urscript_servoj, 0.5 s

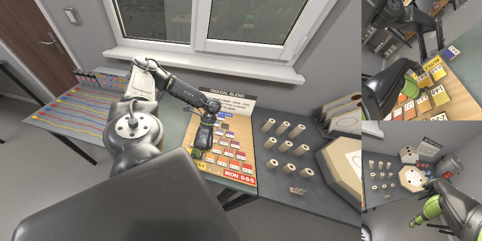R joints 129 40 -84 101 -87 97 -119, 448 -145 478, 0 0 -100, 100 0 0, 96, tips 15 -12 123, 21 106 124, 4 106 125, -13 107 122, -28 104 102. L joints 82 75 -109 115 -65 73 74, 263 290 54, 0 0 -100, 71 70 0, 37, tips 15 -21 124, 23 -73 125, 7 -73 125, -10 -42 56, -22 -42 51. Torso joints 391. Base. Head 63 49. Camera 58 70 597, 30 59 -75, 89 -46 0
servoj([2.2494, 0.6938, -1.4672, 1.7615, -1.5204, 1.6893, -2.0691]) # right
rq_move(0) # right
set_thumb([0.015, -0.012, 0.123]) # right
set_index([0.021, 0.106, 0.124]) # right
set_middle([0.004, 0.106, 0.125]) # right
set_ring([-0.013, 0.107, 0.122]) # right
set_little([-0.028, 0.104, 0.102]) # right
servoj([1.4277, 1.3147, -1.8951, 2.0094, -1.1340, 1.2766, 1.2908]) # left
rq_move(157) # left
set_thumb([0.015, -0.021, 0.124]) # left
set_index([0.023, -0.073, 0.125]) # left
set_middle([0.007, -0.073, 0.125]) # left
set_ring([-0.010, -0.042, 0.056]) # left
set_little([-0.022, -0.042, 0.051]) # left
set_torso([0.391])
set_base([0.000, 0.000, 0.0000])
set_head([1.0909, 0.8497])

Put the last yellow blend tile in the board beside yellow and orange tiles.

servoj([2.2501, 0.6946, -1.4666, 1.7629, -1.5198, 1.6897, -2.0684]) # right
servoj([1.4060, 1.2790, -1.8956, 2.0136, -1.1349, 1.2392, 1.3140]) # left
rq_move(197) # left
set_thumb([0.016, -0.037, 0.120]) # left
set_index([0.022, -0.063, 0.123]) # left
set_middle([0.006, -0.065, 0.123]) # left
set_base([0.000, 0.000, -0.0002])
set_head([1.0879, 0.8496])
